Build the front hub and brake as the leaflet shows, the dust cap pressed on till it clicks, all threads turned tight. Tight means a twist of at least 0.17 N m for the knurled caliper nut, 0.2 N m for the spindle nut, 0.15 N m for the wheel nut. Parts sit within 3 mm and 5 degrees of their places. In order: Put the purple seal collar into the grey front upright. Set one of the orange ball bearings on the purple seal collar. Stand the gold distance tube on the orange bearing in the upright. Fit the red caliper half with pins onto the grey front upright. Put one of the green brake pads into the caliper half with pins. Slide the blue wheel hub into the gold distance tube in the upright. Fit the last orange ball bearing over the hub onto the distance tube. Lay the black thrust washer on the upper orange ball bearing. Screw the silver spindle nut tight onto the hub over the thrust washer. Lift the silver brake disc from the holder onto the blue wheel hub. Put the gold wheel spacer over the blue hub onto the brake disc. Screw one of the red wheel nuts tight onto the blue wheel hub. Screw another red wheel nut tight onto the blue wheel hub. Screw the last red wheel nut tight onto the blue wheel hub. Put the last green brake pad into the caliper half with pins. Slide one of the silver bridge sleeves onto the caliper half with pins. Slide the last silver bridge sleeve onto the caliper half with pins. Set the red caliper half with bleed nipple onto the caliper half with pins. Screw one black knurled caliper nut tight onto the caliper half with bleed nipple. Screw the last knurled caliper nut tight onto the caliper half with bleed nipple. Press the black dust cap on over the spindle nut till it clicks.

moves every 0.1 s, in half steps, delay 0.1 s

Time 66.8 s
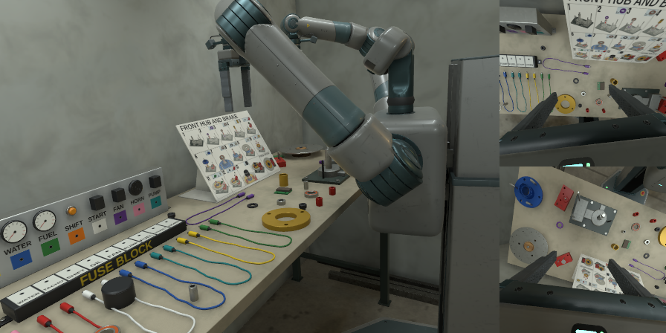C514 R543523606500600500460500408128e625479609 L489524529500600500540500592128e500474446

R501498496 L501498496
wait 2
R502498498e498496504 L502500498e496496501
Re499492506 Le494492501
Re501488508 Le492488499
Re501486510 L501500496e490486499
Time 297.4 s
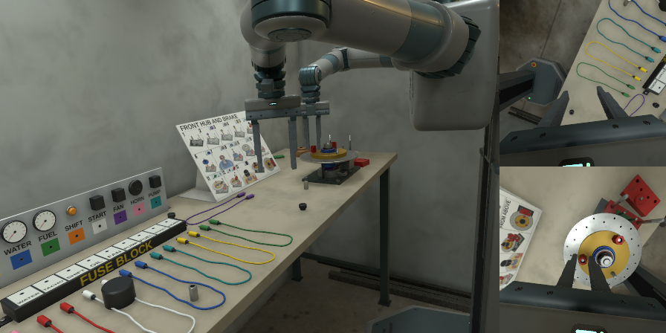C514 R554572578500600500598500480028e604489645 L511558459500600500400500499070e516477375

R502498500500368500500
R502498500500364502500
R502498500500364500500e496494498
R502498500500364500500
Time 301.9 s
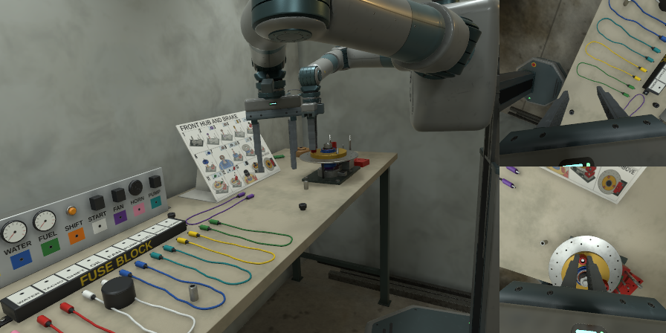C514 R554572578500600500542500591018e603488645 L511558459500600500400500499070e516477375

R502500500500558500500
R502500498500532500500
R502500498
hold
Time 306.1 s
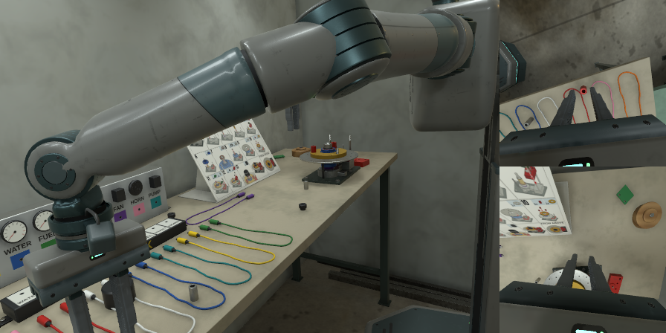C514 R541558615500600500573500569028e618483650 L447588346500600500430500428037e528496360

L497516506500504500500
L495534507500508500500
L495546507500508500500
L497546506
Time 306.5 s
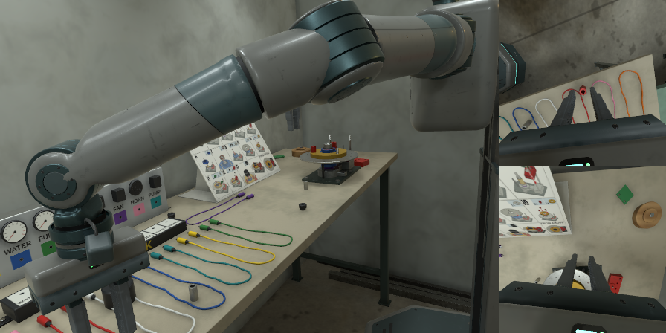C514 R541558615500600500573500569028e618483650 L446592346500600500428500430037e526497362

L502530502
hold
hold
hold
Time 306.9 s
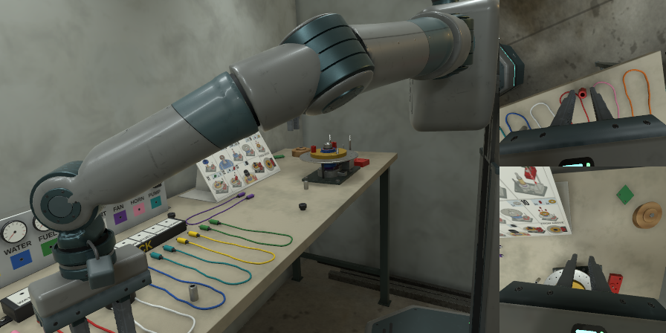C514 R540558615500600500573500569028e618483650 L446598347500600500428500431037e524500364

hold
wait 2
L502496502500502500463
hold
hold
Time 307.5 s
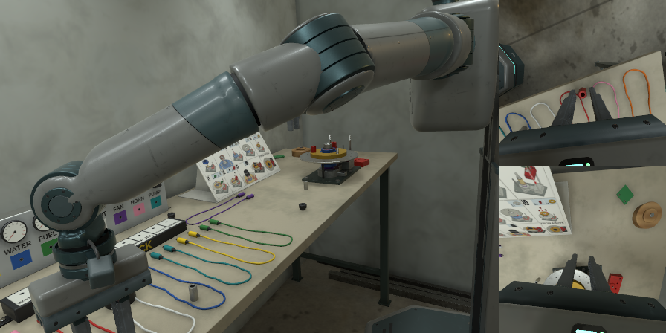C514 R540558615500600500573500569028e618483650 L446598347500600500427500431020e524500364

hold
L504486501
L504466501
L504438502
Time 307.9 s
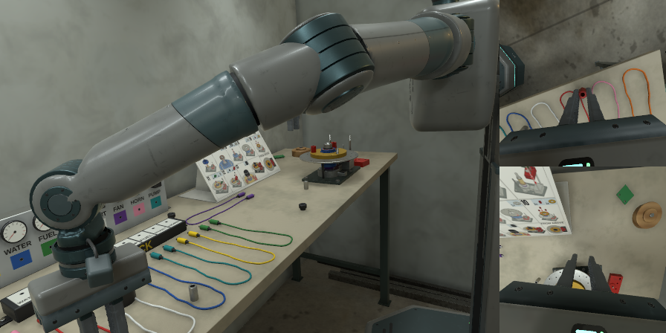C514 R540558615500600500573500569028e618483650 L445597347500600500427500432018e524500364

L507408507
L521404527500496500500
L539420559500494500500
L557448590500490500500
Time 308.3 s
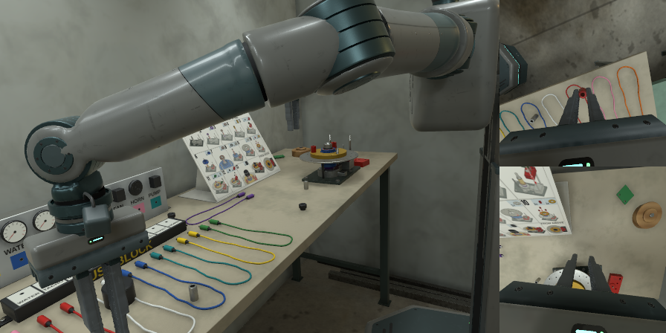C514 R540558615500600500573500569028e618483650 L447582349500600500428500431018e529494359

L567470607500490500500
L572484614500490498500
L572490616502490498500
L572490618502488498500
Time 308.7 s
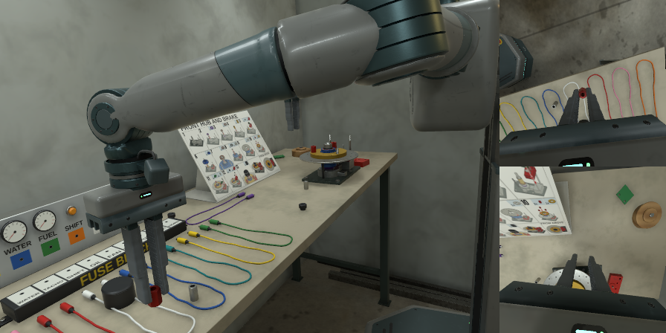C514 R541558615500600500573500569028e618483650 L458577368499600499432499427018e539493350

L574490616502488498500
L574490616502488498500
Re496500498 L574492616502490498500e498492502
L574492618502490498500
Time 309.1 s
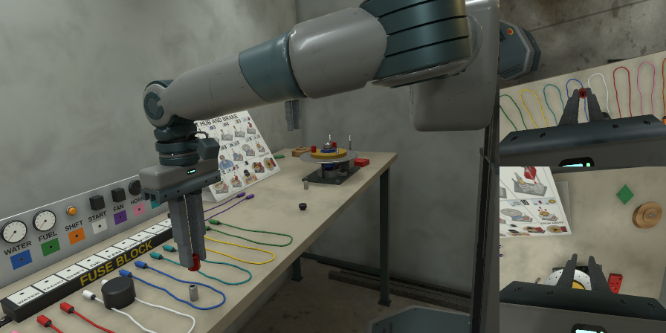C514 R541558615500600500573500569028e618483650 L470576388499600499438499422018e544494347

L574490618502490498500
L574492616502488498500
L574492616502488498500
L574492616500490498500e458480531
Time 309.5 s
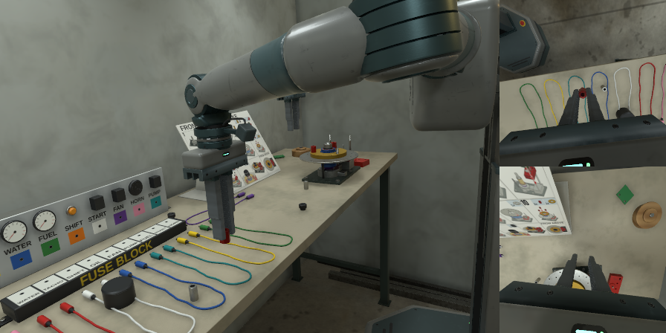C514 R540558615500600500573500569028e618483650 L482574409499600499443499418018e542493349

L574492618500490498500e447476540
L572490616500490498500e439472549
L572490616502488498500e437470554
L572492614502488498500e431470566
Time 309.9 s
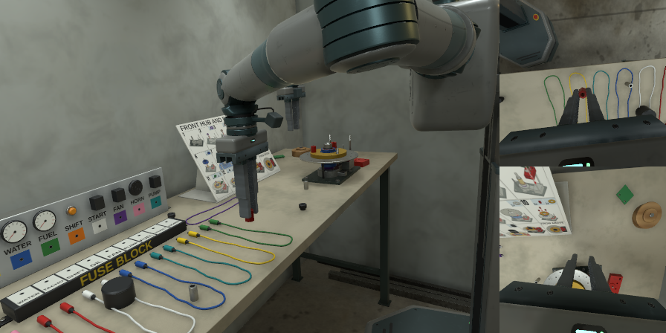C514 R540558615500600500573500569028e618483650 L494573429499600499448499414018e534489354

L574492614502490498500e426470577
L572490616502490498500e422470587
L572490616502490498500e421470599
L572492614500488498500e419472611
